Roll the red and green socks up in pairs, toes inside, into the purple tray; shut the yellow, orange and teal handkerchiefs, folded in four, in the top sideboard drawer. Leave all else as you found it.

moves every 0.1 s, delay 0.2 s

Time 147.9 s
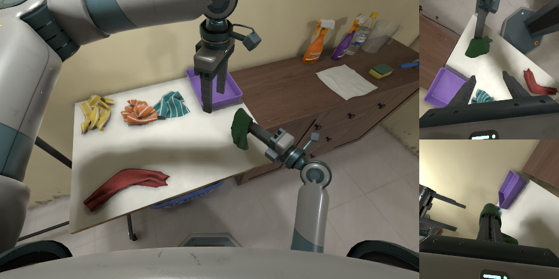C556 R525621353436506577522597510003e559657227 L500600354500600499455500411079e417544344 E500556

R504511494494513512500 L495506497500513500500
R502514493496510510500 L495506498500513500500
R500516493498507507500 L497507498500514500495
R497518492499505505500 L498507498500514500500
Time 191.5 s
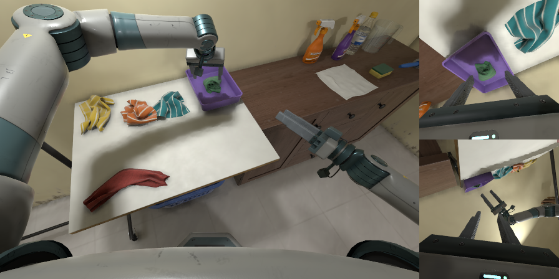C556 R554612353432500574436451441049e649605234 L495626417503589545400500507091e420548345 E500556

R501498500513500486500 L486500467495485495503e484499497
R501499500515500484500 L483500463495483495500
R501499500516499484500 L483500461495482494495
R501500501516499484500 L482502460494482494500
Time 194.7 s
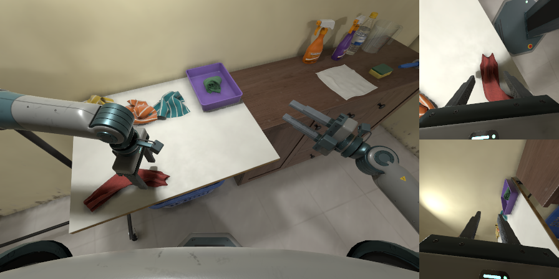C556 R561612357429500570499600498049e639618231 L445648315500600500491500400084e361568314 E500556

hold
hold
L500502499500500500503
L500505499500500500497
L500509498
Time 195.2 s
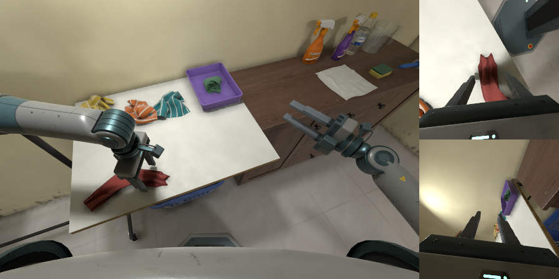C556 R561612357429501570500600499049e639618231 L445649315500600500491500400084e361569313 E500556

L500511498500500499497
L500511498
L500509498
hold
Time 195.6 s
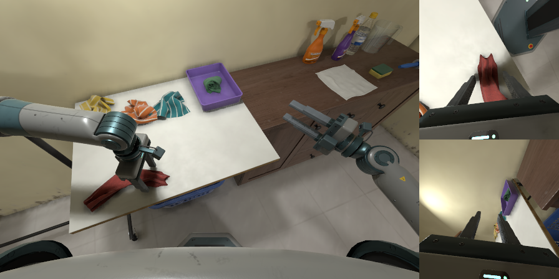C556 R561612357429500570500600499049e639618231 L445653314500600500491500400080e361571313 E500556

hold
hold
hold
L500500499500499500460
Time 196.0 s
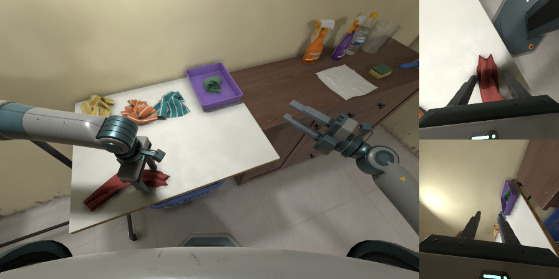C556 R561612357429500570500600499049e639618231 L445654314500600500491500400080e361572313 E500556

L500500499500499500460
L500499499500500500460
L500499499500500500460
L500499499500500500490
L500500499500500500490
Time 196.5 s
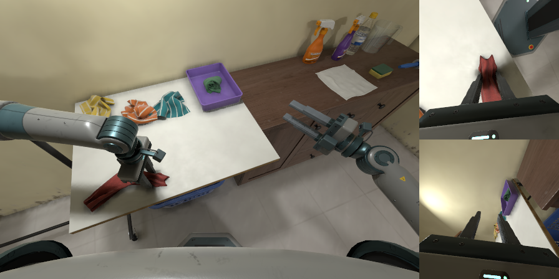C556 R561612357429500570500600499049e639618231 L445654314500600500491500400040e362572313 E500556

L499500499500500500490
L499499499500500500490
L499499499500500500490
L500499500500500500490
L500500500500500500490
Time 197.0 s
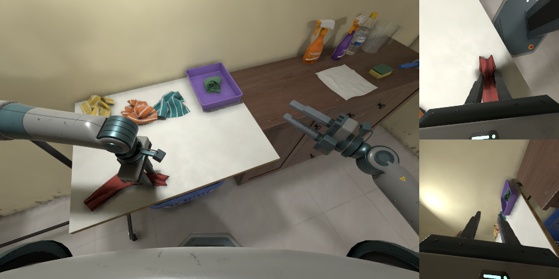C556 R561612357429500570500600499049e639618231 L445655314500600499491499400020e362572313 E500556

L500499499500500500492
L500499499501500500495
hold
hold
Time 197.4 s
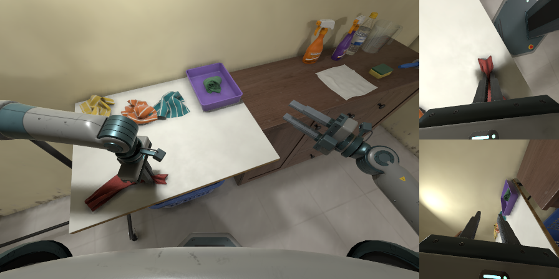C556 R561612357429500570500600499049e639618231 L445654314500600499491499400007e362572313 E500556

L499500499500500500500
hold
hold
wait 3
R498499499 L503494503500498500500
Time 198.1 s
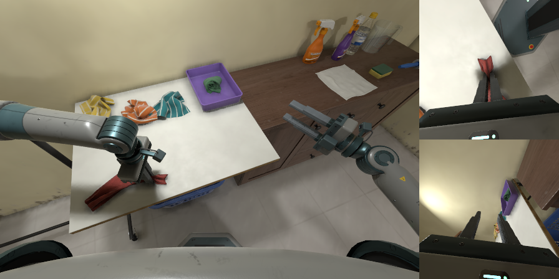C556 R561612357429500570500600499049e639618231 L445654314500600500491500400007e362572313 E500556

R496500499501499500500 L506487508500495500500
R493500500 L511477514500492500500
R492501500500499500500 L514471518500490500500e513482517
R491500500500498500500 L518468520500488500500e517481520
R491500500 L521468520500486500500e521480522
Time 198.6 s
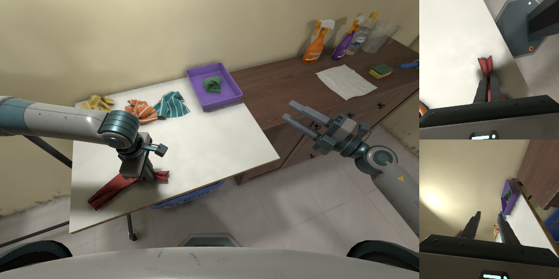C556 R559612357428500569500600500049e638620232 L448649318500600500498500400007e364569316 E500556

R490500500500498500500 L524470517500483500500
R490501500 L526472515500481500500
R490500500500498500500 L527475513500480500500
R490500500 L528476512500479500500
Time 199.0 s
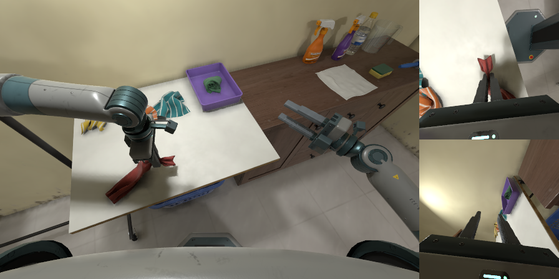C556 R556613358427500568500600500049e638620234 L455639324500600500515500401007e372563324 E500556

R490501500500498500500 L529478512500479500500
R490500500 L530479512500479500500
R490501500501498499500 L531480512500479500500
R490500500 L532480511501479500500
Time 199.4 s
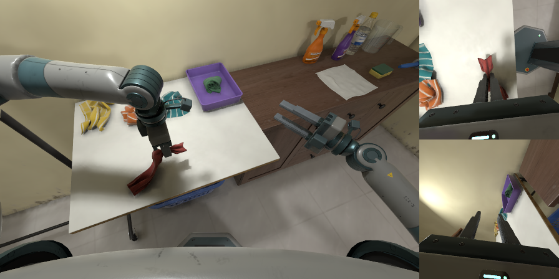C556 R553613358425500566500600500049e637621236 L465631329500600499540500408006e382559331 E500556

R490500500500498500500 L532482511501479500500
R490500500500498500500 L533484511501479499500
R489501500500498500500 L534486511500479499500
R489501500500498500500 L535488511500480499500
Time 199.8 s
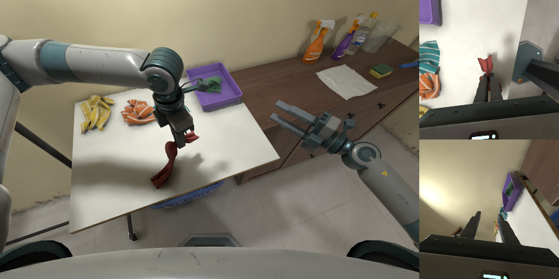C556 R549614359424500565500600500049e636622238 L477624333500600500562500421006e393556337 E500556

R489500500 L537489509500483500500
R490500500500498500503 L540491507500486500500
R490500500 L542492503500489500500
R490501500500498500496 L543493500501490499500e543495510
